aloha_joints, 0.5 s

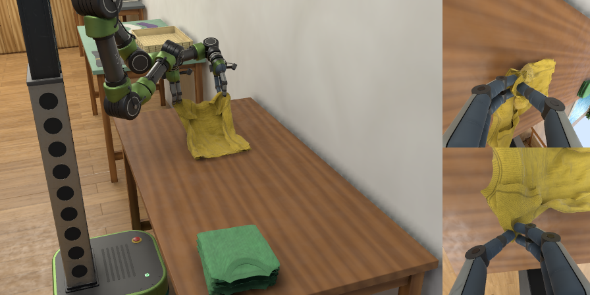R joints -43 4 111 24 -85 136, 382 105 143, 7 -4 -100, -1 -100 4, 0, tips 0 -10 145, 12 5 147, -12 5 147. L joints 6 22 76 70 -98 95, 596 104 144, 0 -49 -87, 0 -87 49, 0, tips 0 8 146, 12 -6 148, -12 -6 147. Torso joints 689. Base. Camera -51 -1871 876, 27 86 -43, 95 -31 -3
[0.106, 0.375, 1.331, 1.228, -1.719, 1.656, 0.00, 0.000, 0.008, 0.146, 0.012, -0.006, 0.148, -0.012, -0.006, 0.147, -0.746, 0.063, 1.945, 0.426, -1.491, 2.376, 0.00, 0.000, -0.010, 0.145, 0.012, 0.005, 0.147, -0.012, 0.005, 0.147, 0.689, 0.000, 0.000, 0.000]

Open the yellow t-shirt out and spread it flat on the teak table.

[0.215, 0.421, 1.087, 1.291, -1.764, 1.445, 0.00, 0.000, -0.009, 0.137, 0.012, 0.008, 0.141, -0.012, 0.007, 0.141, -0.872, 0.175, 1.695, 0.284, -1.426, 2.442, 0.00, 0.000, 0.006, 0.138, 0.012, -0.007, 0.141, -0.012, -0.008, 0.141, 0.689, 0.000, 0.000, 0.000]
